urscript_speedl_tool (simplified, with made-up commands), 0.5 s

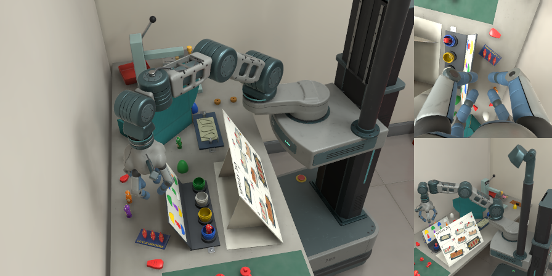R -185 848 756, 1 100 0, -91 1 41, 36, tips 0 -28 158, 28 0 158, 0 28 158, -28 0 157. Base. Camera 1026, -3 67 74, 100 4 0

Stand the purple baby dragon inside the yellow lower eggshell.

speedl(in_tool([0.004, 0.159, 0.150, 0.00, 0.01, 0.06]), a=5)
rq_move(198)
set_thumb([0.000, 0.000, 0.000])
set_index([0.000, 0.000, 0.000])
set_middle([0.000, 0.000, 0.000])
set_ring([0.000, 0.000, 0.000])
set_base([0.000, 0.000, 0.000])
